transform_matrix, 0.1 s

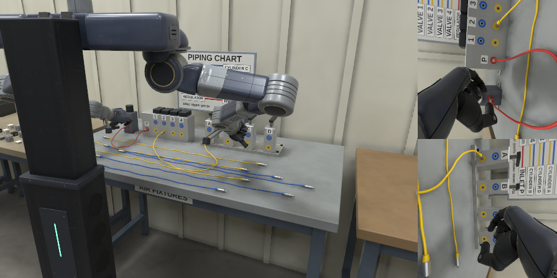R 468 -380 938, 35 -59 -72, 90 43 8, 12, tips 17 28 107, 17 66 108, 7 43 74, -10 40 66, -21 39 59. L 611 258 920, 60 37 -71, -67 71 -20, 12, tips 17 -28 106, 17 -66 108, 7 -43 74, -10 -40 66, -21 -39 60. Base. Camera -701 -522 1366, 92 23 -33, 24 -97 0
right matrix: -0.264 0.899 0.351 0.468 0.679 0.431 -0.594 -0.380 -0.685 0.081 -0.724 0.938; gripper: 0.012; thumb: 0.017 0.028 0.107; index: 0.017 0.066 0.108; middle: 0.007 0.043 0.074; ring: -0.010 0.040 0.066; little: -0.021 0.039 0.059
left matrix: -0.433 -0.672 0.601 0.611 -0.594 0.714 0.370 0.258 -0.677 -0.197 -0.709 0.920; gripper: 0.012; thumb: 0.017 -0.028 0.106; index: 0.017 -0.066 0.108; middle: 0.007 -0.043 0.074; ring: -0.010 -0.040 0.066; little: -0.021 -0.039 0.060
base: 0.000 0.000 0.000

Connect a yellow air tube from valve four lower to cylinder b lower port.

right matrix: -0.169 0.957 0.238 0.465 0.728 0.284 -0.624 -0.406 -0.664 0.068 -0.744 0.928; index: 0.017 0.067 0.108; little: -0.021 0.039 0.060
left matrix: -0.382 -0.774 0.506 0.614 -0.644 0.615 0.455 0.291 -0.663 -0.152 -0.733 0.920; thumb: 0.017 -0.027 0.106; index: 0.017 -0.066 0.107; middle: 0.007 -0.044 0.075
